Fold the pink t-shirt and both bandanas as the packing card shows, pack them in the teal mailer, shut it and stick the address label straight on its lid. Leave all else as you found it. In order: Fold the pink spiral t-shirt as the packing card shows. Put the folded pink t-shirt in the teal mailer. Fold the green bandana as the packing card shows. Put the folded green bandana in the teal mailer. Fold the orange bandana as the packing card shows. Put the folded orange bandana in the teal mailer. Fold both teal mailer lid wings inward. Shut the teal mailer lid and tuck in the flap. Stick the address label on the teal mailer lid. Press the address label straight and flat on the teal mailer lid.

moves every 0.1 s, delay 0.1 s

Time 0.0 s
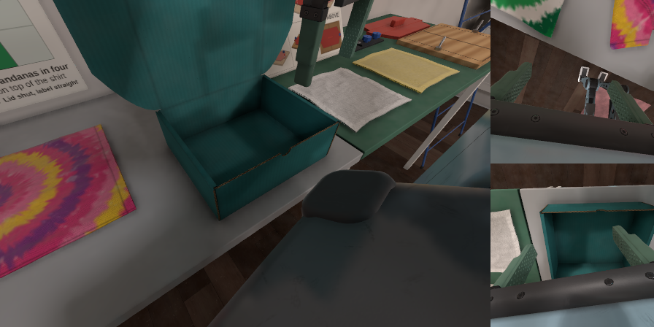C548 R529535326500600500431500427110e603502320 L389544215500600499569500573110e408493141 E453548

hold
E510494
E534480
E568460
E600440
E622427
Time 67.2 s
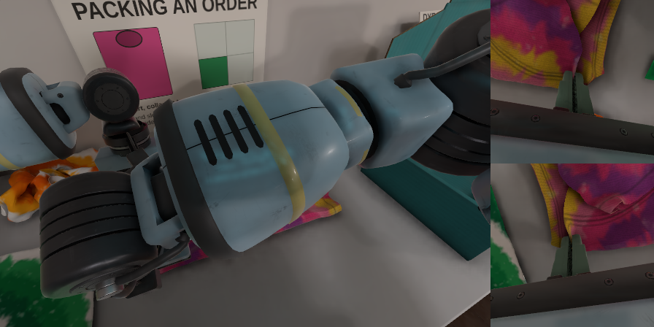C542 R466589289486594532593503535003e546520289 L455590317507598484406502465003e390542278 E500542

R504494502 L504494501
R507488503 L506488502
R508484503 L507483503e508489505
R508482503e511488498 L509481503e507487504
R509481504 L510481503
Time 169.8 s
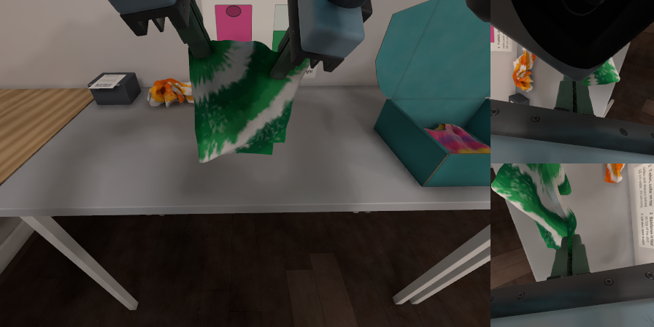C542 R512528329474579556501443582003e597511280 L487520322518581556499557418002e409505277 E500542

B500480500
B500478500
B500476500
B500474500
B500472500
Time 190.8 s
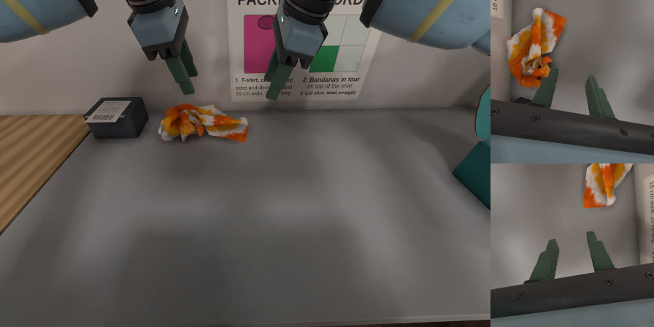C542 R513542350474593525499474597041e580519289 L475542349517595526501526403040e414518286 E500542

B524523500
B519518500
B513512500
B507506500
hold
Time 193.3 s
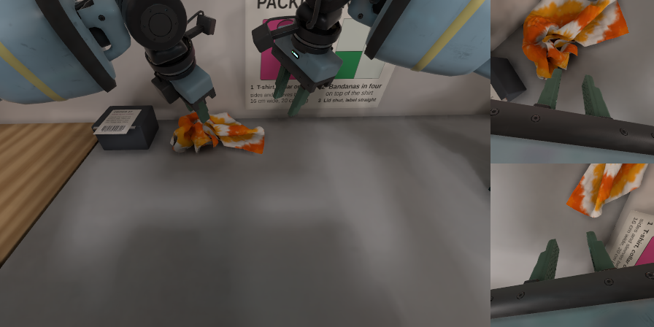C542 R522553353486594530445467576041e586523289 L476560352506589546573528438031e409527286 E500542

R503508503502489495500 L501513502502487495500
R502509503502488495500 L501513503502487495497
R502510504502488495500 L503513504502486494500
R503511505502487495500 L503515504502486493500e502507502
R502512505501487495500 L503515504502487493500e502507502
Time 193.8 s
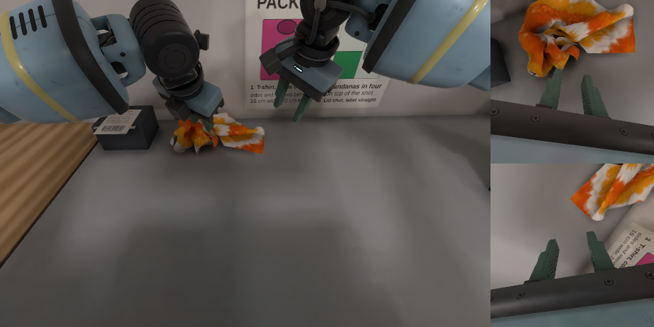C542 R523558355488594531426470560041e586525289 L477567354503586550589520460028e410531287 E500542

R502512506501487495500 L503514505502487493500e503506502
R501512506502486495500 L504515506502487493500e503509502
R502512506502487495500 L503514506503487493500
R502512506501488495500 L503514505503488493497
R502510506501488495500 L504512505502489493500
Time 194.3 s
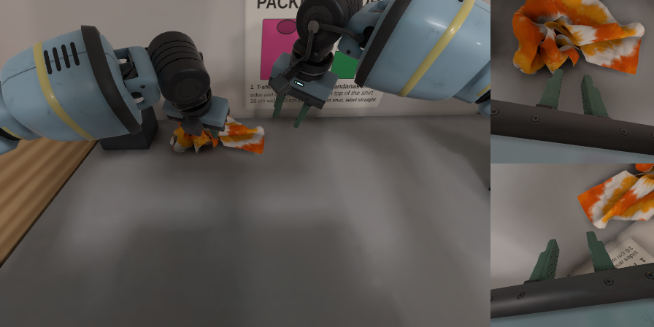C542 R524565358489595531411477540041e585528290 L479575357501584555598509483025e411536288 E500542

R501510505501489496500 L503512505502490494500
R501509505501491497500 L503510505502491495500
R501507504501492497500 L502508503501492496500
R500505503501494498500 L501506502501494497500
R500503501 L500503501501497498500
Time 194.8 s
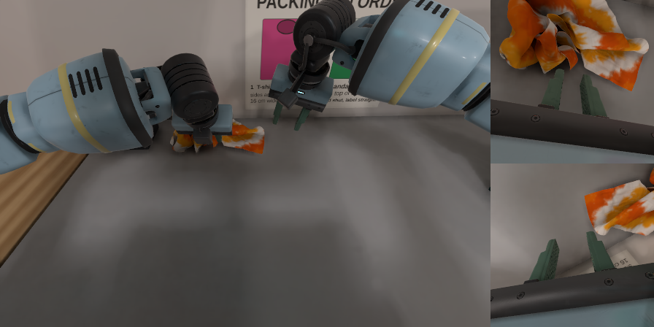C542 R525569361490595531405482524041e584530291 L480580359500582557600501499025e413540289 E500542

R500501500500499500500
L500500500
hold
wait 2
L500503503
L500506506
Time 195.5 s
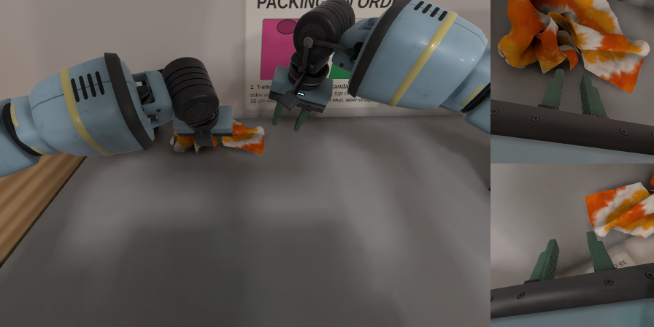C542 R525569361490595531404482523041e584531291 L480580359500582558600500500025e413541289 E500542

L500509508
L500509509
L500510509
L500509508
L500508508
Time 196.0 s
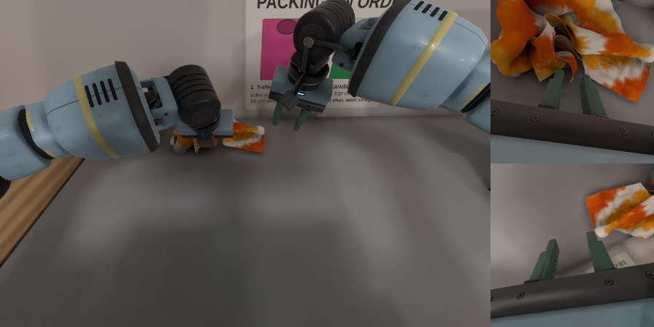C542 R525569361490595531404482523041e584531291 L480585363500582557600500500025e415544290 E500542

L500507507500500500497
L500507507e504500501
L500506506
L500504505
L500503503
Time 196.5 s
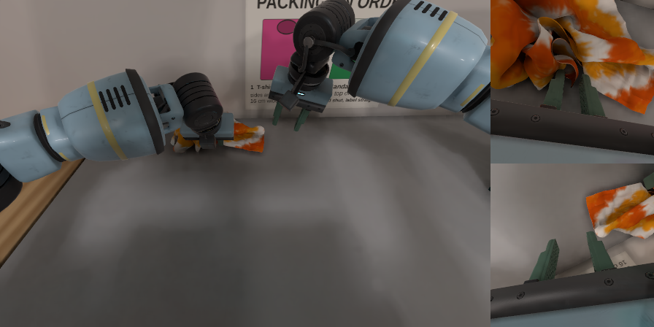C542 R525569361490595531404482523041e584531291 L480589367500582557600500500022e417544291 E500542

hold
hold
L500500500500500500497
hold
hold
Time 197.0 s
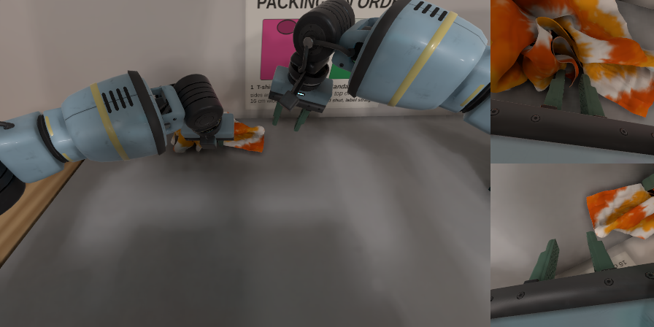C542 R525569361490595531404482523041e584531291 L480589368500582557600500500019e418545291 E500542

hold
L500500500500500500497
hold
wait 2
L500500500500500500497
hold
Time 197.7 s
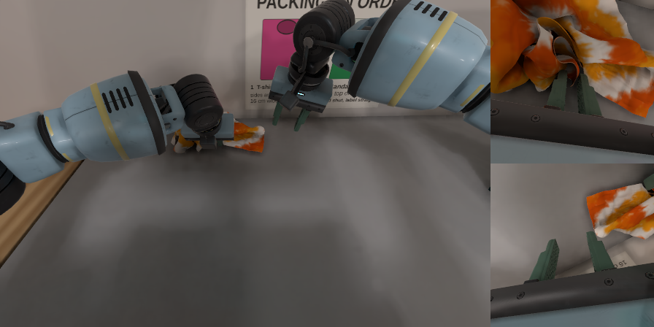C542 R525569361490595531404482523041e584531291 L480589368500582557600500500013e418545291 E500542

hold
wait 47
L500500500500500500495
hold
hold
hold
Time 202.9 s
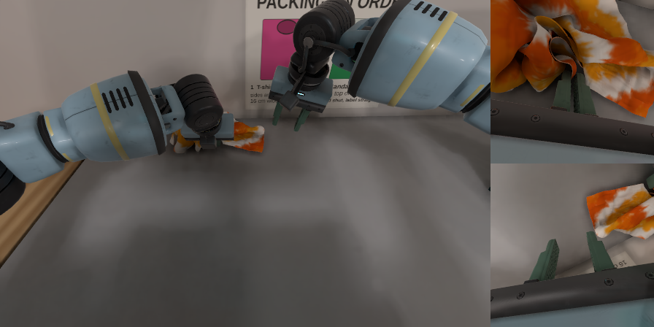C542 R525569361490595531404482523041e584531291 L480589368500582557600500500007e418545291 E500542

L499500500500500500495
hold
hold
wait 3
L499496498
L499492495
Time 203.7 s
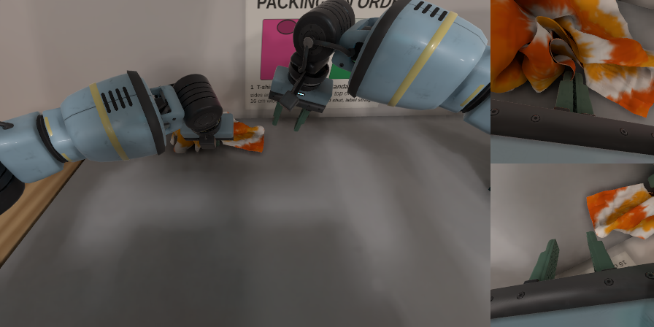C542 R525569361490595531404482523041e584531291 L480589367500582557600500500002e417544291 E500542

L498488493
L497487492
L496487492
L496488492
L494489492500500499500
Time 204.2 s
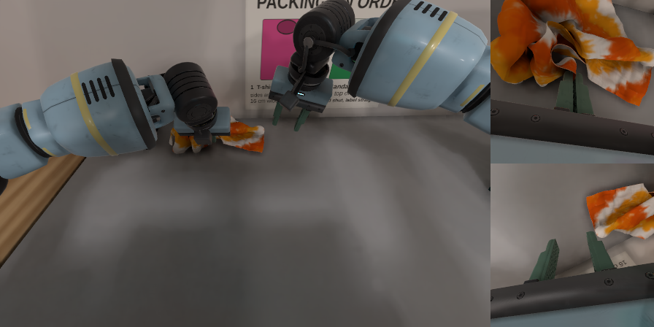C542 R525569361490595531404482523041e584531291 L478582363500582558600500500002e413542289 E500542

L491490492500500498500
L488490492500500497500
L486490491500500495500
L484490491500500494500e476497490
L483491491499500494500e476497489
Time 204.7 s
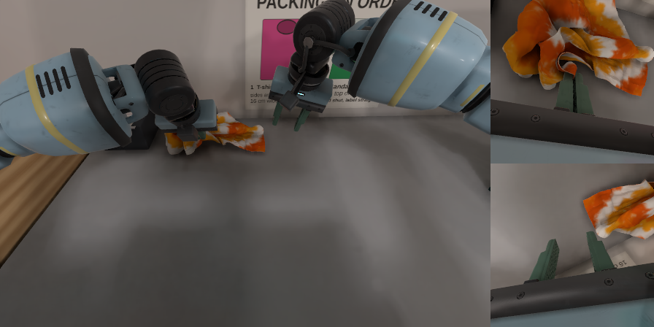C542 R525569361490595531404482523041e584531291 L471577358506581558600493500002e403540286 E500542

L483492492499500494500e476499488
L485493493500500494500
L488494495500500495500
L491496496500500496500
L495498497
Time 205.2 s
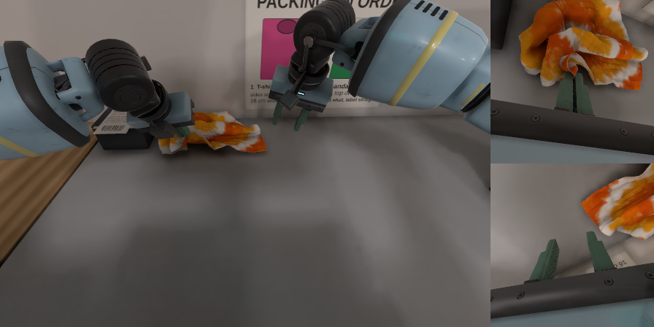C542 R525569361490595531404482523041e584530291 L464573355514581557599483500002e393540280 E500542

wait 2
L500500501
hold
R499501500500500499500
R495503501500497498500
R489507502500494496500
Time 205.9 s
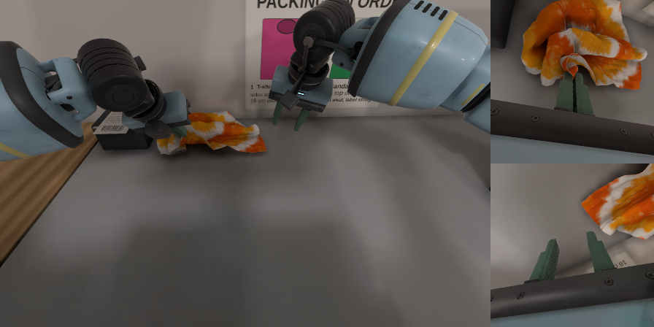C542 R525569361490595531404483522041e583530291 L464573355514581558598483500002e393540280 E500542

R484510503501491494500
R480512504501488493500
R478513504501487492500
R478515504501487492500
R479515504501488493500
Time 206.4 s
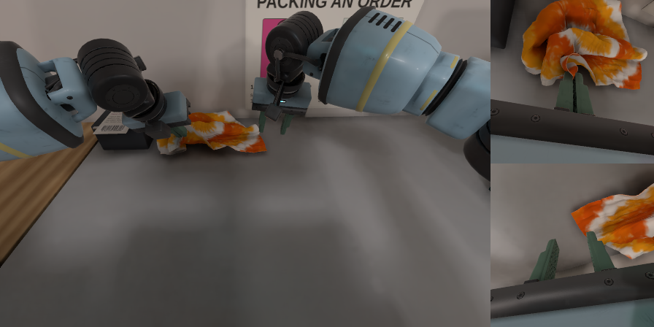C542 R515575363496595530400495503041e570532293 L464573355514581558598483500002e393540280 E500542

R481515504500489494500
R484514503500492495500
R488513502501495497500
R492511501501497499500
R496511501
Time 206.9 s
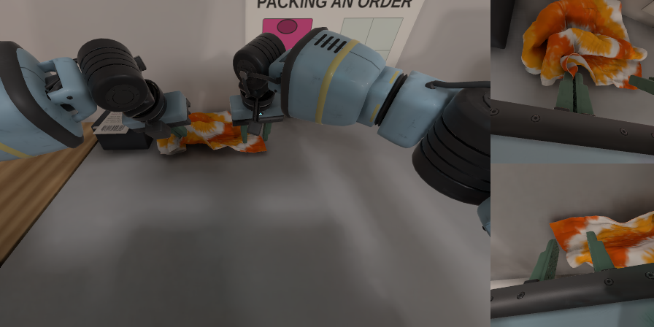C542 R506583364500595531401504487041e561536294 L464573355514581558598483500002e393540280 E500542

R498511501
R498511501
R499510500
R500510499
R500507500
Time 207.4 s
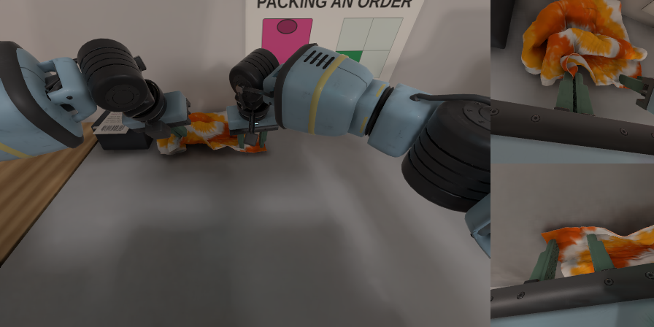C542 R505588365500595531401504487041e560538294 L464573355514581558598483500002e393540280 E500542

R500506500499500499497
R500506500499500499500
hold
hold
hold
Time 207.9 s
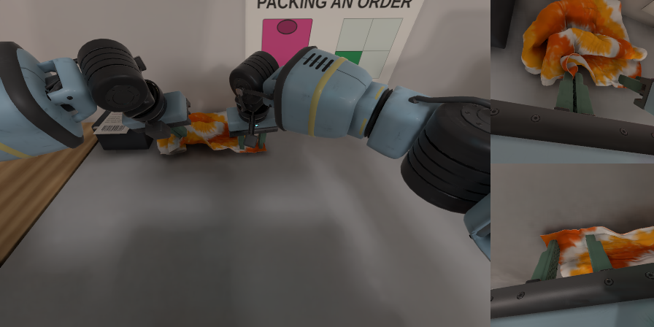C542 R505588365499595531401503487038e560538294 L464573355514581558598483500002e393540280 E500542

R501504500
R501503500500500499496
hold
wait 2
R501503500499500499496
hold
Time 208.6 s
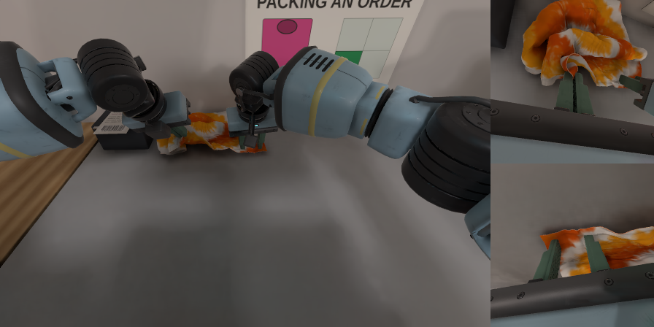C542 R505588365499595531401504486030e560538294 L464573355514581558598483500002e393540280 E500542

hold
hold
R502503500500500500496
hold
R501502500500500499497
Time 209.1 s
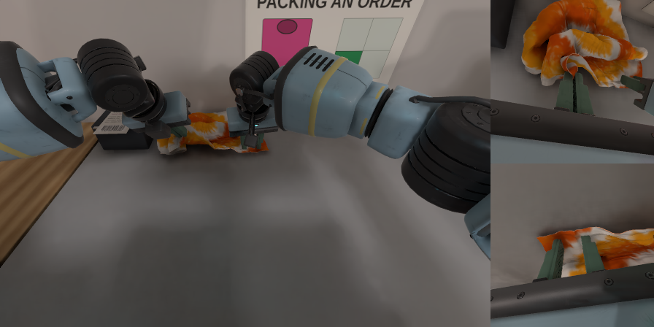C542 R505588365499595531401503486026e560538294 L464573355514581558598483500002e393540280 E500542

hold
R501502500500500499497
hold
hold
hold
R501502501500501500497
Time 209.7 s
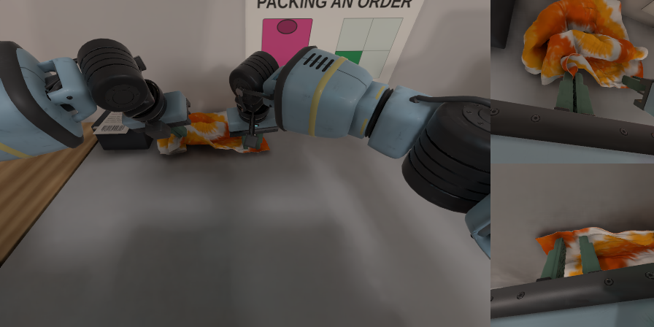C542 R505588365500595531401504486020e560538294 L464573355514581558598483500002e393540280 E500542

hold
R501502500
hold
R501502500499500500496
hold
